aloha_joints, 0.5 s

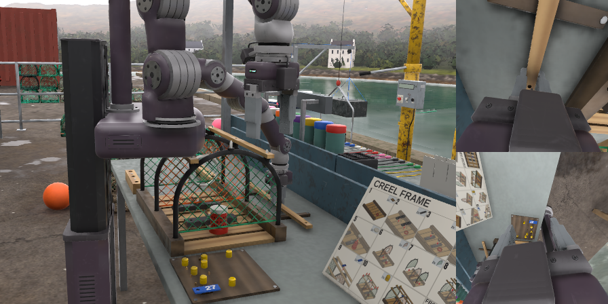R joints 52 -10 30 113 0 47 8, 232 -407 453, 0 1 -100, -87 -50 0, 74. L joints 28 97 9 36 0 38 -108, 496 425 28, 0 0 -100, -98 -18 0, 23. Torso joints 877. Base. Camera 13 -1229 591, 17 96 -21, 99 -16 2
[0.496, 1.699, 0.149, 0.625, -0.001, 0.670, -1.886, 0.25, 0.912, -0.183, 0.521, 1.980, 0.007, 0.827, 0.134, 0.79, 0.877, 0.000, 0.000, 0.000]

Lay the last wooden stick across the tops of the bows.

[0.498, 1.365, 0.291, 0.892, 0.000, 0.588, -1.888, 0.00, 0.913, -0.184, 0.521, 1.981, 0.007, 0.827, 0.132, 0.79, 0.877, 0.000, 0.000, 0.000]
